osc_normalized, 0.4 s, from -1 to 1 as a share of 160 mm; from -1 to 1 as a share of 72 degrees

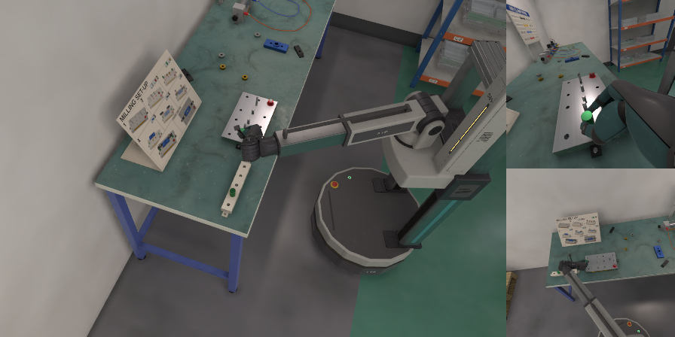R 768 -3 81, 49 -55 -68, -75 -66 -1, 2, tips 15 31 122, 16 63 122, 7 32 69, -8 29 64, -17 31 57. Base. Camera 833 1075 1415, -7 -55 -83, -100 1 7

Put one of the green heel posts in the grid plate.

[0.000, -0.024, -0.017, 0.000, 0.000, -0.004, 0.99, 0.000, 0.000, 0.000, 0.000, 0.000, 0.000, 0.000, 0.000, 0.000, 0.000, 0.000, 0.000, 0.000, 0.000, 0.000, 0.000, 0.000, 0.000]
